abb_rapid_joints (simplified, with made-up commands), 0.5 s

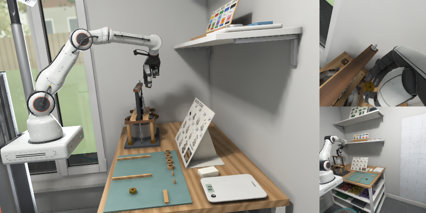R joints -26 33 67 12 88 -107, 576 413 364, -4 0 -100, -17 99 0, 20, tips 22 45 177, 34 87 178, 9 85 178, -14 61 79, -31 60 72. Torso joints 586. Base. Camera 589 -1141 554, 3 98 -21, 100 -5 -8
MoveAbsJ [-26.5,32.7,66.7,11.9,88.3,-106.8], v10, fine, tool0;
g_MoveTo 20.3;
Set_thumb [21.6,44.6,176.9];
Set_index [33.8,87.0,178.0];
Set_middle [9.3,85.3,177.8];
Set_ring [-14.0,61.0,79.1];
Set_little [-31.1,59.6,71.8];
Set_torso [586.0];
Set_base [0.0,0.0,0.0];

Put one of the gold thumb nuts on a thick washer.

MoveAbsJ [-36.1,36.9,52.1,7.7,92.8,-97.3], v300, fine, tool0;
g_MoveTo 5.2;
Set_thumb [22.6,60.2,172.8];
Set_index [32.4,79.0,175.7];
Set_middle [8.9,78.2,174.8];
Set_ring [-14.7,60.7,79.2];
Set_little [-30.5,59.5,71.7];
Set_base [0.0,0.1,0.0];
